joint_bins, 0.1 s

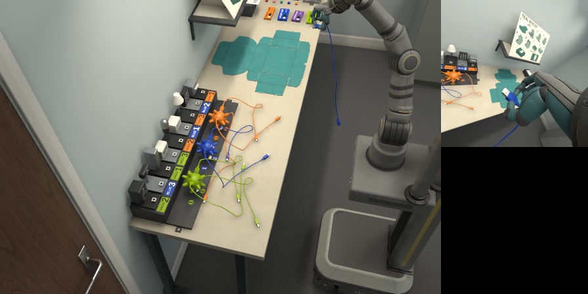R joints 91 27 118 54 -59 102 44, 394 -160 539, 12 10 -99, 66 -75 0, 5, tips 15 26 90, 16 51 92, 6 38 53. Torso joints 574. Base. Camera 302 1197 1491, 22 -60 -77, -96 -27 -7

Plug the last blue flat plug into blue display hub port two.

128 128 128 128 128 128 128 0 128 128 128 128 128 128 128 128 128 128 128 128 128
